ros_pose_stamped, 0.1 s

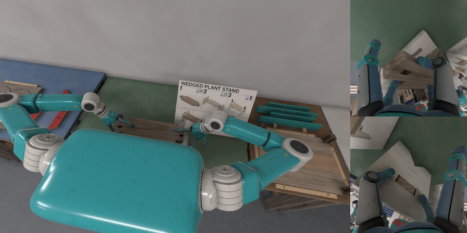R 319 -164 122, -2 49 -87, -100 -3 0, 76, tips 0 -45 123, 96 0 109, 0 45 123, -93 0 111. L 311 200 119, 0 -47 -88, 100 1 -1, 49, tips 0 31 122, 75 0 122, 0 -32 122, -75 0 122. Base. Camera -87 -145 878, 57 8 -82, 18 -98 2
right_pose: {position: {x: 0.3194, y: -0.1644, z: 0.1222}, orientation: {x: -0.696, y: 0.672, z: 0.182, w: 0.178}}
right_gripper: {position: 0.0760}
right_thumb: {thumb_x: 0.0000, thumb_y: -0.0449, thumb_z: 0.1226}
right_index: {index_x: 0.0959, index_y: 0.0000, index_z: 0.1088}
right_middle: {middle_x: 0.0000, middle_y: 0.0446, middle_z: 0.1230}
right_ring: {ring_x: -0.0930, ring_y: 0.0000, ring_z: 0.1114}
left_pose: {position: {x: 0.3113, y: 0.2004, z: 0.1193}, orientation: {x: 0.681, y: 0.692, z: -0.173, w: 0.168}}
left_gripper: {position: 0.0495}
left_thumb: {thumb_x: 0.0000, thumb_y: 0.0308, thumb_z: 0.1223}
left_index: {index_x: 0.0755, index_y: 0.0000, index_z: 0.1218}
left_middle: {middle_x: 0.0000, middle_y: -0.0320, middle_z: 0.1220}
left_ring: {ring_x: -0.0750, ring_y: 0.0000, ring_z: 0.1222}
base: {forward: 0.0000, left: 0.0000, turn_left: 0.000}

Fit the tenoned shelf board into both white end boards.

right_pose: {position: {x: 0.3195, y: -0.1539, z: 0.1200}, orientation: {x: -0.696, y: 0.672, z: 0.182, w: 0.178}}
right_gripper: {position: 0.0765}
right_thumb: {thumb_x: 0.0000, thumb_y: -0.0451, thumb_z: 0.1226}
right_index: {index_x: 0.0962, index_y: 0.0000, index_z: 0.1086}
right_middle: {middle_x: 0.0000, middle_y: 0.0443, middle_z: 0.1230}
right_ring: {ring_x: -0.0962, ring_y: 0.0000, ring_z: 0.1083}
left_pose: {position: {x: 0.3112, y: 0.1892, z: 0.1201}, orientation: {x: 0.681, y: 0.691, z: -0.173, w: 0.167}}
left_gripper: {position: 0.0347}
left_thumb: {thumb_x: 0.0000, thumb_y: 0.0068, thumb_z: 0.1119}
left_index: {index_x: 0.0758, index_y: 0.0000, index_z: 0.1215}
left_middle: {middle_x: 0.0000, middle_y: 0.0028, middle_z: 0.1042}
left_ring: {ring_x: -0.0750, ring_y: 0.0000, ring_z: 0.1223}
base: {forward: 0.0001, left: 0.0000, turn_left: 0.000}
